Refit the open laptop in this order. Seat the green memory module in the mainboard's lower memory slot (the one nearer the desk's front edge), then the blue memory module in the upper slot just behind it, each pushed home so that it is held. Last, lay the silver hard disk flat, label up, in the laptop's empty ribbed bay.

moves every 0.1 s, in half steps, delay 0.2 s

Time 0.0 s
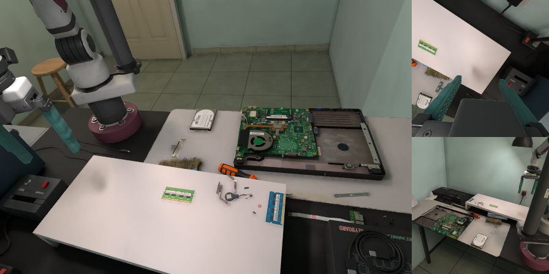C544 R417574322500600500402500482080

hold
R508502500
R519508500500502500500
R538516501500504500500
R557524501500508500500
R575530500500514500500
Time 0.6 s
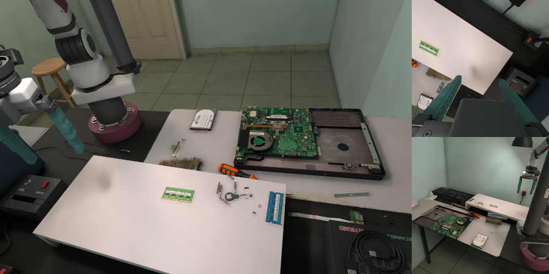C544 R422576322500600500401500484080

R588534500499518498500
R594536500499522498500
R595536502499524498500
R595538502499524498500
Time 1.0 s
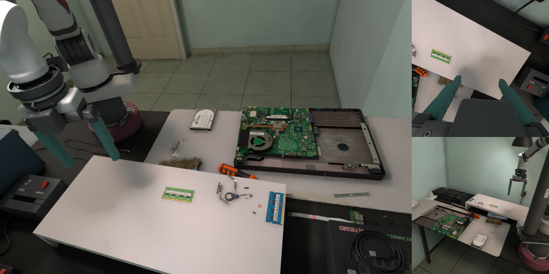C544 R439583322499600500400499496080

R594540500499524498500
R592546501499524496500
R588552500499522496500
R571560501499516496500
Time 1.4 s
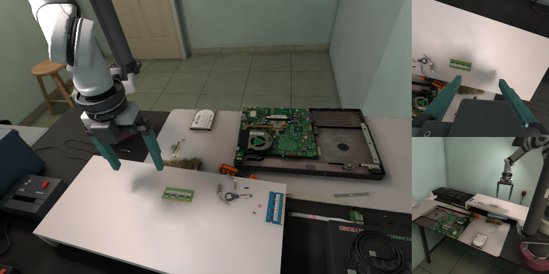C544 R459592323499600500401499514080

R548566500499512498500
R527558500499508498500
R513544500
R504526499
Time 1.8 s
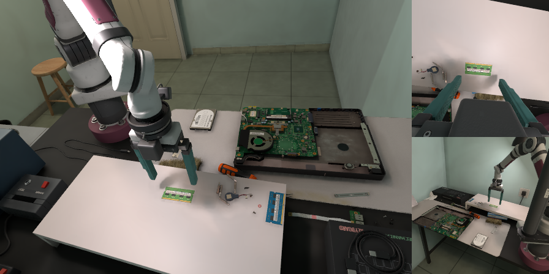C544 R470605323499600500403499523080

R499510498
hold
hold
hold
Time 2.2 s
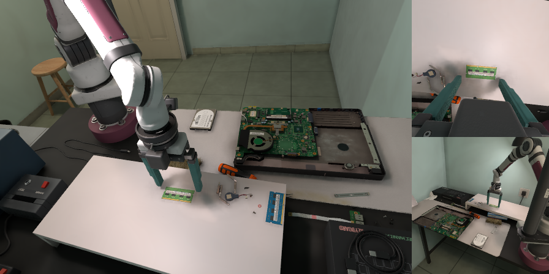C544 R470608323500600500403500523080

R500508500
R501514502
R501514502
R502512499
hold
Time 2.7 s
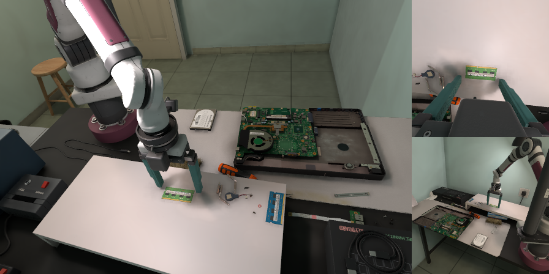C544 R470610323500600500403500524080

hold
hold
R498500501500500500460
R498500501500500500460
R500500500500500500460
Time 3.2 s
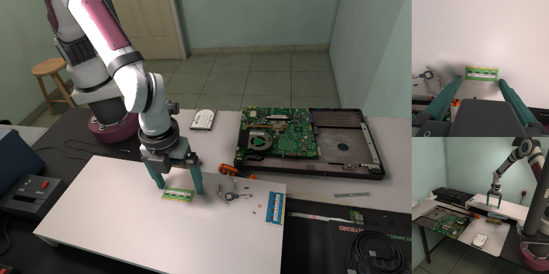C544 R471611323500600500403500524080

R500500500500500500490
R500494500500500500490
R500484500500500500490
R500472500
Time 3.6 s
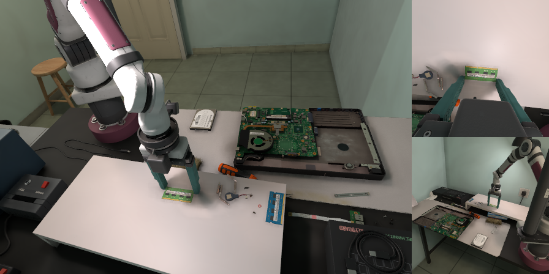C544 R471611323500600500403500524066

R500462500
R500468500
hold
hold
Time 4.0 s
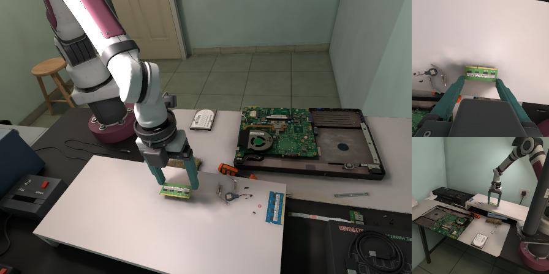C544 R470606323500600500403500524066

hold
R506490505
R512482513
R526484530502500499500
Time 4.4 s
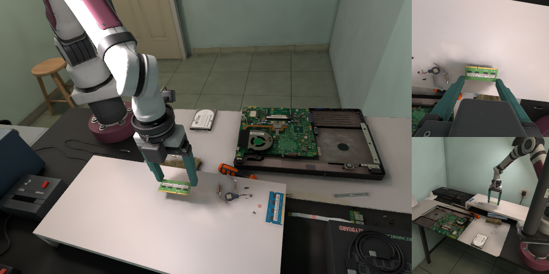C544 R471603324500600500403500524066

R542492548504500499500
R558498564504498499500
R564502572506498498500
R566506578508500498500
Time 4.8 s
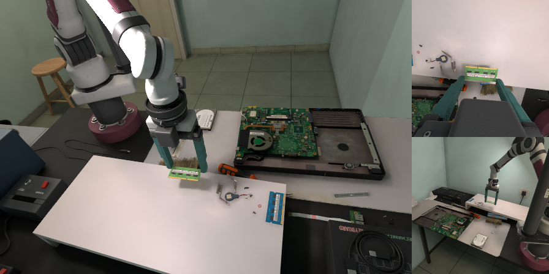C544 R479601333500600501403500523066

R566506578508500498500
R568506577508500498500
R568506577508498498500
R568506577509498495500
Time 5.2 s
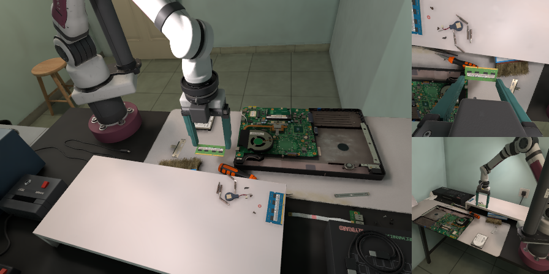C544 R493602349500600505403499523066

R568506577509500495500
R568506577510500497500
R568506577508498498500
R568506577507498496500
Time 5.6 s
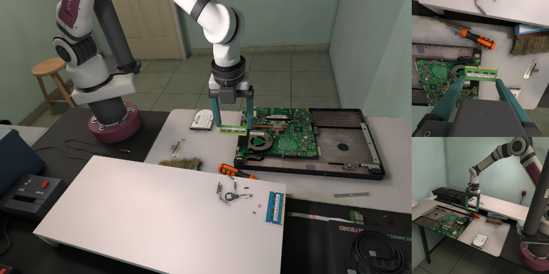C544 R507603366501599510402499522066

R568506577509500495500
R568506577510500497500
R568508577508500498500
R568510577505498496500
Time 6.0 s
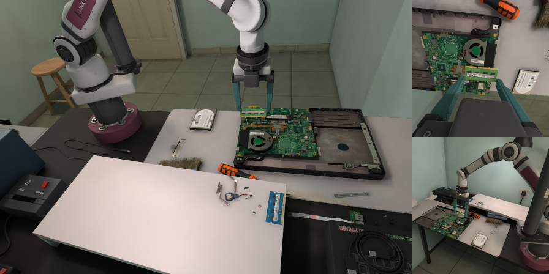C544 R521604382502599515402499521066

R568512577507498496500
R565524574
R560538565505500496500
R544552547
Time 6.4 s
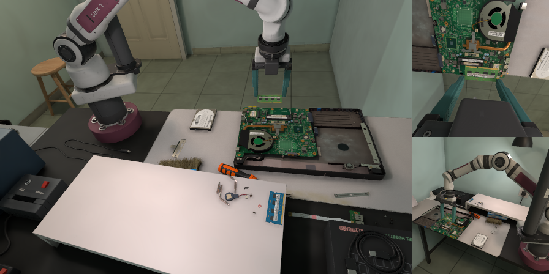C544 R535608398503598519402499520066

R527562527
R512554513
R505538503
R502520499
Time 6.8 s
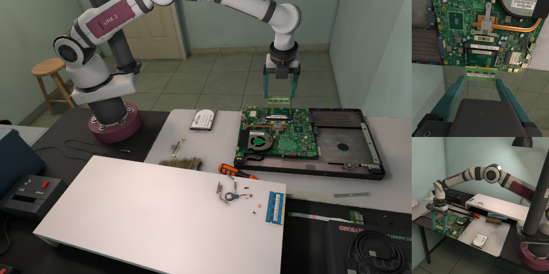C544 R541619406504598520402500520066

hold
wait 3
R500502500
R500506500
R499508498
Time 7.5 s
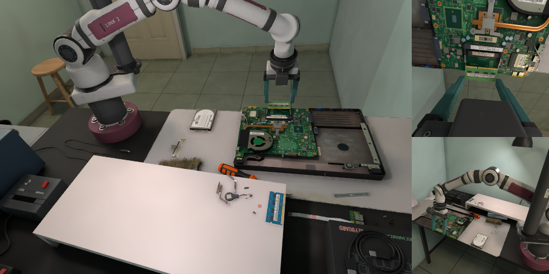C544 R541621406504598520402500520066

R499508498
R499506496
R498504494
R498502492
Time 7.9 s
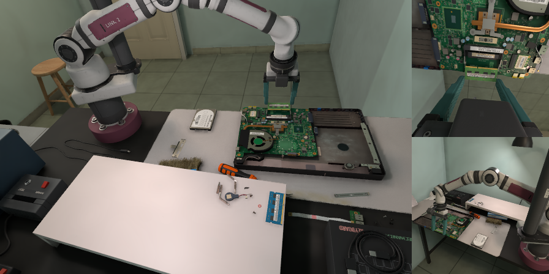C544 R541623405504598520402500520066

R497502490
R497502490
R497502490
R497500490
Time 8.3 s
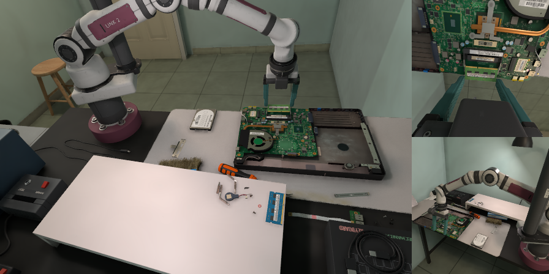C544 R541623403504598520402500520066

R498500492
R498500494
R501500496
hold
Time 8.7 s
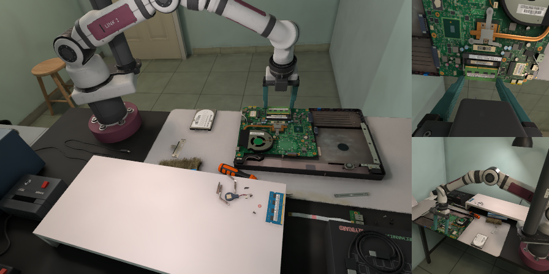C544 R540624402504598520402500520066

R504500499
R502500499
hold
R497500499
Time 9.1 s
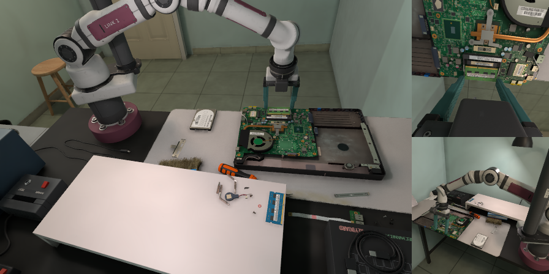C544 R541624401504598520402500520066

R496500499
hold
R500500500
R502500499
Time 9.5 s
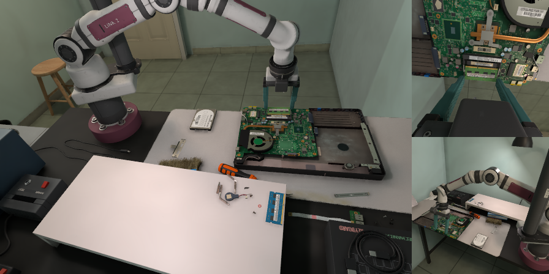C544 R540624401504598520402500520066

R504500499
hold
R499500498
R497500497
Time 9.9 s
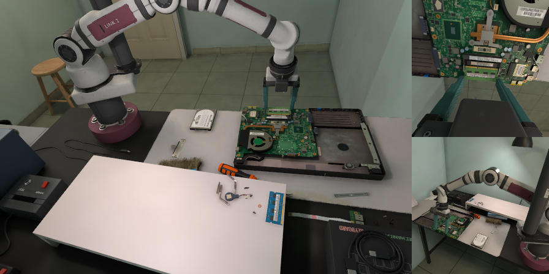C544 R541624401504598520402500520066

R497500497
R499500496
hold
hold
